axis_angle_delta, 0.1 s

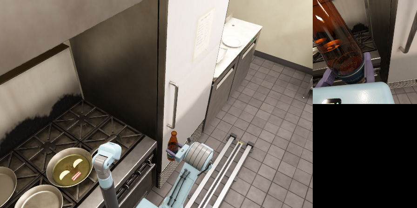R 447 182 251, 7 100 -1, 100 -7 0, 58. Base. Camera -346 -230 1435, 59 40 -70, 57 -82 1

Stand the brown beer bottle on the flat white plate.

position: 0.0 -0.1 0.1; rotation: 0.41 0.91 -0.12 0.2; gripper: 4.9
base: 6.4 -0.1 0.0
